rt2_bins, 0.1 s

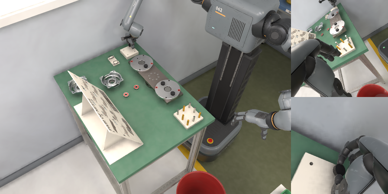R 315 -553 30, 0 1 -100, -38 -93 -1, 10, tips 17 27 107, 25 63 108, 6 44 70, -13 41 62. L 449 380 242, 0 0 -100, 0 100 0, 96, tips 17 13 122, 29 -106 123, 6 -107 125, -18 -107 121. Base. Camera 1109 502 1124, -41 -47 -78, -74 68 -3

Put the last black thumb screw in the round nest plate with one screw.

0 131 133 136 127 129 143 236 128 128 128 128 128 128 128 128 128 128 128 128 128 128 128 128 128 128 0 128 128 128 128 128 128 128 128 128 128 128 128 128 128 128
